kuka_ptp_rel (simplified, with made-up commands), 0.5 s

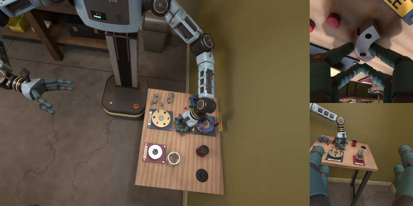R joints 75 59 -89 91 -3 49 151, 532 -101 307, 15 99 -7, 95 -12 29, 112, tips 19 -66 131, 19 66 131, -19 66 131, -19 -66 131. L joints 24 60 -32 70 88 -66 -156, 501 426 25, 23 -35 -91, 83 55 0, 18, tips 19 17 130, 19 -17 131, -19 -5 126, -19 5 126. Torso joints 763. Base. Camera 803 239 906, -44 4 -90, -10 99 9

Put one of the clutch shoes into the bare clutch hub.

R: PTP_REL {A1 -0.05, A2 0.01, A3 0.00, A4 -0.01, A5 0.02, A6 0.02, A7 -0.06}
L: PTP_REL {A1 -5.91, A2 10.73, A3 2.38, A4 20.53, A5 -1.36, A6 5.21, A7 26.70}
L: GRIP(3.0)
L: SET_thumb({thumb_x 0.0, thumb_y -3.0, thumb_z -1.0})
L: SET_index({index_x 0.0, index_y 2.6, index_z -0.9})
L: SET_middle({middle_x 0.0, middle_y 1.9, middle_z 0.7})
L: SET_ring({ring_x 0.0, ring_y -1.0, ring_z 0.7})
